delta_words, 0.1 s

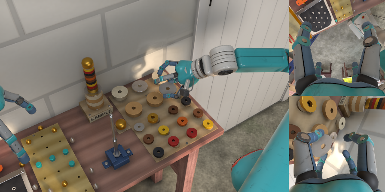R 46 719 705, -75 61 23, -21 -56 80, 60, tips 0 -45 123, 29 0 121, 0 29 121, -45 0 123. L -261 445 313, 0 100 0, 61 0 79, 126, tips 0 73 123, 73 0 123, 0 -73 123, -73 0 123. Camera 819, -1 74 67, 100 2 0

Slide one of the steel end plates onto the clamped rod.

R left 24 up 33 near 37 ccw 8 close 10t500505500i507500501m500507501r508498499 L right 0
